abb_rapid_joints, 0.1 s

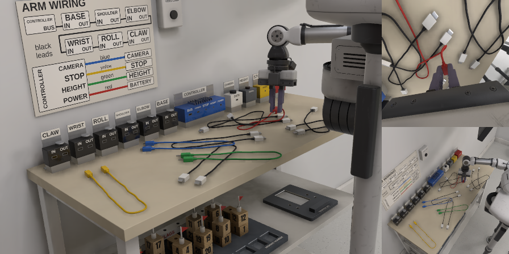R joints 92 108 -81 117 119 -88 -84, 590 -178 61, -6 14 -99, -94 -35 0, 13. Torso joints 437. Base. Camera -255 920 460, 72 -63 -31, -67 -74 -6
MoveAbsJ [91.5,108.3,-81.5,116.8,119.1,-88.3,-84.2], vmax, fine, tool0;
g_MoveTo 12.9;
Set_torso [436.7];
Set_base [0.0,0.0,0.0];

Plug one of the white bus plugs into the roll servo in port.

MoveAbsJ [92.0,107.5,-81.8,114.9,117.7,-86.6,-68.1], vmax, fine, tool0;
g_MoveTo 0.0;
Set_torso [437.6];
Set_base [-0.1,-0.1,0.0];
